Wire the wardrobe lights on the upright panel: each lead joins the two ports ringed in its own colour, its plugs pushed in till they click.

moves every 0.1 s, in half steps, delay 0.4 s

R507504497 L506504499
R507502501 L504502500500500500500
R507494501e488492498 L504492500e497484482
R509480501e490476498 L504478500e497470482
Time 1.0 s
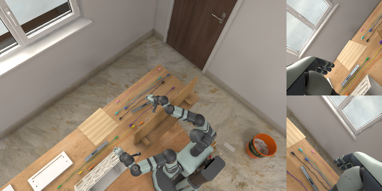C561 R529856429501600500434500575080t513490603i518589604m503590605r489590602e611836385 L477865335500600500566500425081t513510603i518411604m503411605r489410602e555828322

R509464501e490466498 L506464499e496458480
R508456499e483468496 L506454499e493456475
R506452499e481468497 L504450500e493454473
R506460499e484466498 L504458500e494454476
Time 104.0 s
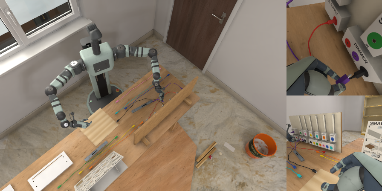C561 R403920417544561565583500444015t513520604i513559605m505537562r492534555e331871461 L572953488509558419451432445003t513472604i513452606m505462553r491464547e539879568

Li501508497
hold
Lm500500501
hold
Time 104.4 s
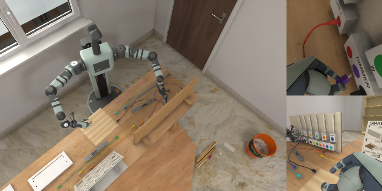C561 R403920417544561565583500444015t513520604i513559605m505537562r492534555e331871461 L579957486513559420459430441002t513472604i513452606m505462553r491464547e539880562

hold
L496498502
hold
L498500501
hold
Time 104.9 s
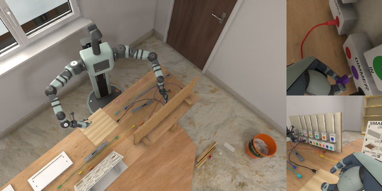C561 R403920417544561565583500444015t513520604i513559605m505537562r492534555e331871461 L579957486513559420459430441003t514472605i513452606m505462553r491464547e539880562

hold
L499498503
L500498504501504502500
L501496508504508505500
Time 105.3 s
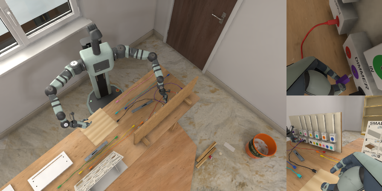C561 R403920417544561565583500444015t513520604i513559605m505537562r492534555e331871461 L579957485513559420459430441003t514472605i513452606m505462553r491464547e538881562

L505496507506512508500
L507496506507514510500
L508498503506514508500
L509498505508514508500
L506498504505512507500
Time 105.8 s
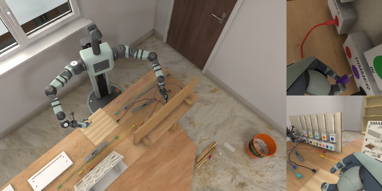C561 R403920417544561565583500444015t513520604i513559605m505537562r492534555e331871461 L579957486507561421459430442003t514472605i513452606m505462553r491464547e538880562

hold
hold
hold
L499498498
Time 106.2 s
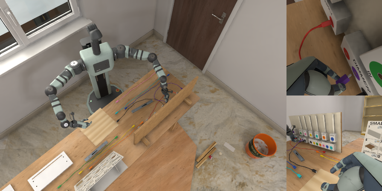C561 R403920417544561565583500444015t513520604i513559605m505537562r492534555e331871461 L581957487496565424457430443003t514472605i513452606m505462553r491464547e538879558

L502498495
L504498494
L503498497
L504498498
L503498497
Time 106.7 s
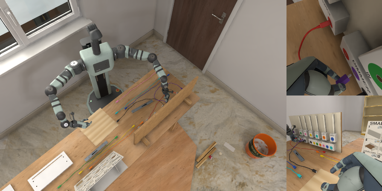C561 R403920417544561565583500444015t513520604i513559605m505537562r492534555e331871461 L581957486495565424457430443003t514472605i513452606m505462553r491464547e538879557

hold
hold
hold
L501500502t501489497i502510497
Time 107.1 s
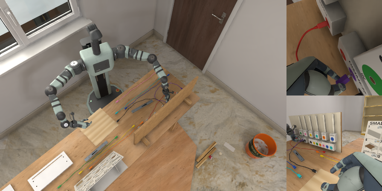C561 R403920417544561565583500444015t513520604i513559605m505537562r492534555e331871461 L582957485495565424457430443003t514472605i513452606m505462553r491464547e537879555

L502500499m500500499
L505500496t501489496i502511496
L507500495t501488496i502513495
L508498494t502486495i502515494
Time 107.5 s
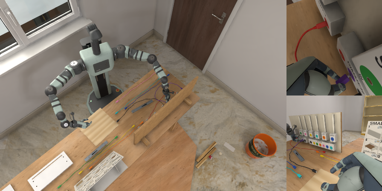C561 R403920417544561565583500444015t513520604i513559605m505537562r492534555e331871461 L582957485495565424457430443003t513472605i513452606m505462553r491464547e537879555

L508498492t504484494i503517493
Lt505482493i504519492
L504496494t506480492i504521491
Lt506478491i505523489
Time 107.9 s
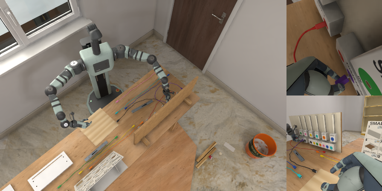C561 R403920417544561565583500444015t513520604i513559605m505537562r492534555e331871461 L583957484495565424457430443002t511471604i513452606m505462553r491464547e537880553

hold
Lt507475489i506527486
L508492494t508472486i507530483
L511490491t508471485i507531482
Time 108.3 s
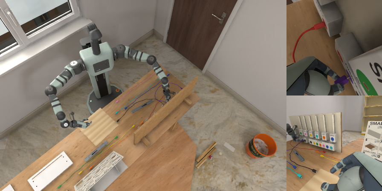C561 R403920418544561565583500444015t513520604i513559605m505537562r492534555e331871461 L583957484495565425457430443001t511470604i513452606m505462553r491464547e536880552

L512488486
L510490483
L509490481
L508490479
L508490479t508473486i507533481
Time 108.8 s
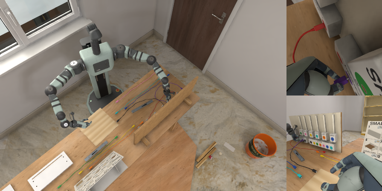C561 R403920418544561565583500444015t513520604i513559605m505537562r492534555e331871461 L584957484494566425457430442000t510469603i513451606m505462553r491464547e536880551

hold
hold
hold
hold
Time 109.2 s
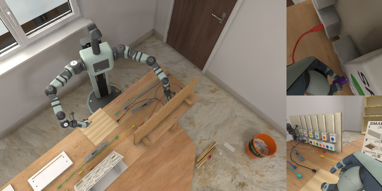C561 R403920418544561565583500444015t513520604i513559605m505537562r492534555e331871461 L585956483494566425458431442000t507468603i513450606m505462553r491464547e535880548

hold
L500496489t510475488i507532482
L499498494t509477490i506531484r500500499
L498500496t509479491i506529485
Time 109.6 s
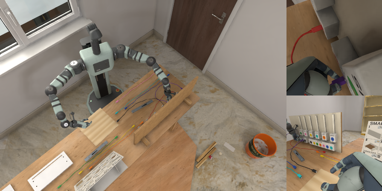C561 R403920418544561565583500444015t513520604i513559605m505537562r492534555e331871461 L586956483495566425458431442000t506467602i513450606m505462553r491464547e535880548

L498500496t506484494i504522491
L498500496t502494498i501508498r500500501
L498500496t499500500i500499500r500500501
hold
Lt500500499i500499500
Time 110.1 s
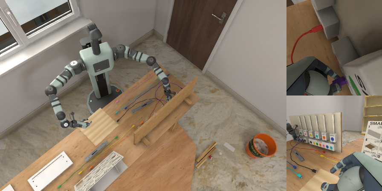C561 R403920417544561565583500444015t513520604i513559605m505537562r492534555e331871461 L585956483495565425457430442000t507468603i513451606m505462553r491464547e536880550

Lt501500499
Lt501503499i500498499
Lt502506501i499496499m500501502r500501502
Lt505507502i500496499m500500504r500501504
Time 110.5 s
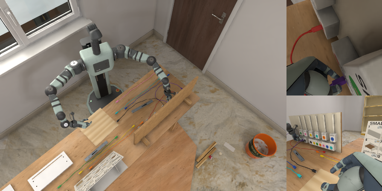C561 R403920417544561565583500444015t513520604i513559605m505537562r492534555e331871461 L586957483495565424457430443002t506470603i513448607m505462553r491464547e536880550

Lt505504502i500498499m500501507r500501504
Lt504501501i500501499r500501505
L498498505i500502500m500500503r500501504
L494500507499500498500m500500502
